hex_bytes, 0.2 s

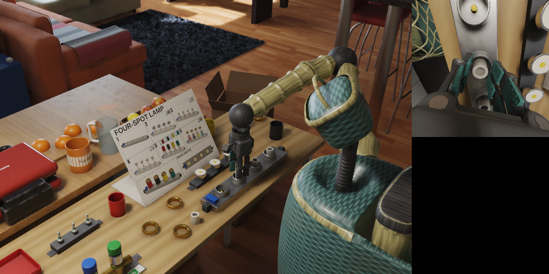R 115 1043 1412, 0 100 1, -45 -1 89, 37. Base. Camera 1120, 0 54 84, 100 1 0

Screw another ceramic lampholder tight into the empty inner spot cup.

7FC80680280A7F02F7AAE800800800
